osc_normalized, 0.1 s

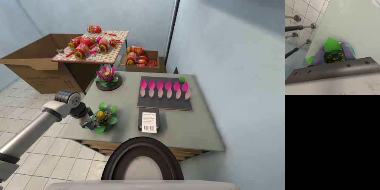R 468 300 48, -3 4 -100, 77 64 0, 55. Base. Head 0 50. Camera 247 0 568, 64 0 -77, 0 -100 0

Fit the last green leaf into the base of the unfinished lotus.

[0.000, 0.000, 0.049, 0.000, 0.000, 0.000, 0.00, 0.000, 0.000, 0.000, 0.000, 0.000]
